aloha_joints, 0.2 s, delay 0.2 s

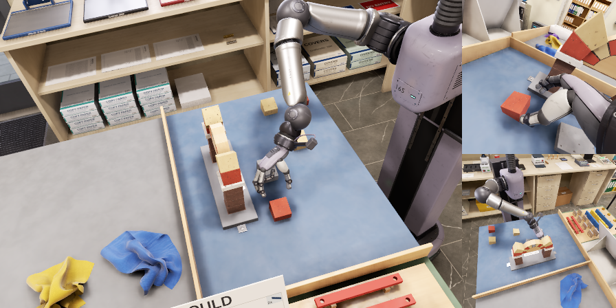R joints 114 31 48 107 -135 -37 132, 563 -4 70, 13 48 -87, 96 -26 0, 59, tips 13 3 105, 20 75 105, 5 75 105, -8 33 56. Torso joints 750. Base. Camera 898 499 868, -27 -63 -73, -86 49 -10
[1.995, 0.540, 0.832, 1.861, -2.351, -0.646, 2.301, 0.73, 0.013, 0.003, 0.105, 0.020, 0.075, 0.105, 0.005, 0.075, 0.105, -0.008, 0.033, 0.056, 0.750, 0.000, 0.000, 0.000]

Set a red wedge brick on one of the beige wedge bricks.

[1.856, 0.469, 0.868, 1.775, -2.476, -0.663, 2.381, 0.73, 0.013, 0.003, 0.105, 0.020, 0.075, 0.105, 0.005, 0.074, 0.105, -0.008, 0.033, 0.056, 0.750, 0.000, 0.000, 0.000]
